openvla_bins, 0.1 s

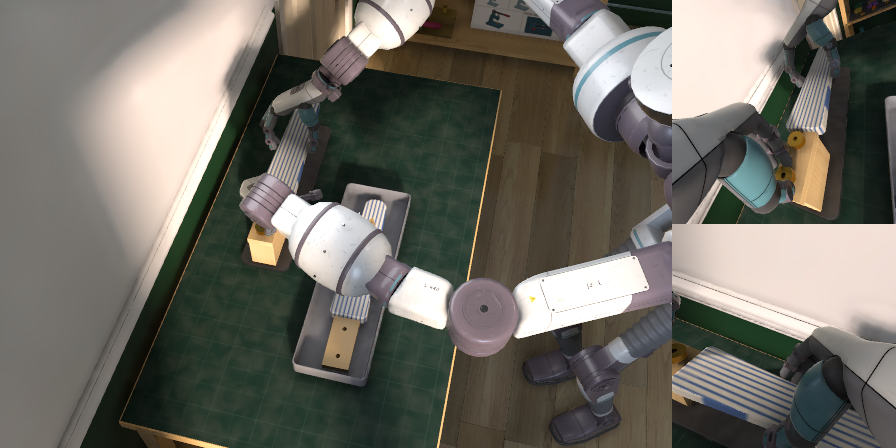R -109 -194 1828, -5 80 60, -98 -15 13, 72, tips 21 7 153, 30 100 155, 6 100 154. L -154 -6 1665, 2 58 81, 43 73 -53, 23, tips 19 -37 152, 31 -74 152, 4 -87 155. Base. Camera 1503, -2 -58 -82

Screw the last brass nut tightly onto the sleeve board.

129 122 121 128 128 128 194 129 126 128 128 130 128 128 131 128 128 125 119 128 128 128 102 129 131 128 128 124 129 128 126 128 128 128 128
